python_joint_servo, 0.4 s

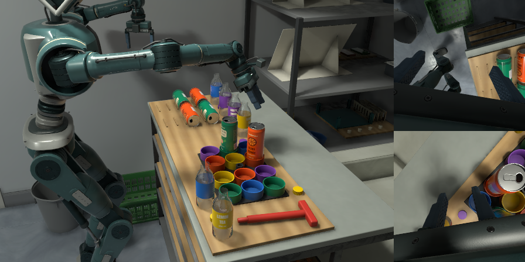R joints 99 24 -110 60 -105 72 -102, 681 -260 203, 40 -31 -86, -61 -79 0, 42. L joints 102 86 -87 111 -84 104 -94, 359 429 260, -1 0 -100, 87 -50 0, 110. Torso joints 392. Base. Camera 130 -1436 763, 23 86 -46, 96 -27 -2
right.servo_j([1.733, 0.423, -1.926, 1.047, -1.828, 1.254, -1.775])
right.gripper.move(0.042)
left.servo_j([1.775, 1.506, -1.520, 1.940, -1.462, 1.807, -1.648])
left.gripper.move(0.110)
torso.move(0.392)
base.move(0.000, 0.000, 0.000)

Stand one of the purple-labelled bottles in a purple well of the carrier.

right.servo_j([1.698, 0.209, -1.843, 0.936, -1.726, 1.289, -1.911])
